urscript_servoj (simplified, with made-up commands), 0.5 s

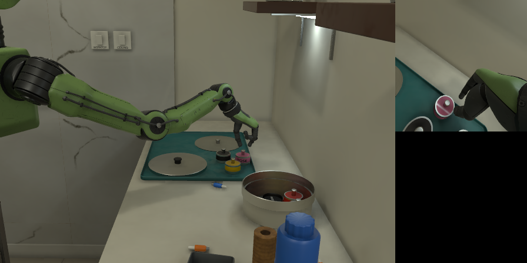R joints 53 25 53 -76 34, 692 -448 92, 5 7 -100, 67 -74 -2, 10, tips 15 30 124, 15 65 126, 7 44 74, -10 40 66. Torso joints 690. Base. Camera -535 -1104 585, 78 55 -31, 58 -81 1
servoj([0.9324, 0.4355, 0.9283, -1.3212, 0.5859])
rq_move(229)
set_thumb([0.015, 0.030, 0.124])
set_index([0.015, 0.065, 0.126])
set_middle([0.007, 0.044, 0.074])
set_ring([-0.010, 0.040, 0.066])
set_torso([0.690])
set_base([0.000, 0.000, 0.0000])

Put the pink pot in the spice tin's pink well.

servoj([0.9713, 0.4029, 0.8402, -1.2542, 0.5346])
rq_move(230)
set_thumb([0.014, 0.029, 0.124])
set_middle([0.007, 0.044, 0.075])
set_base([0.000, 0.000, -0.0001])
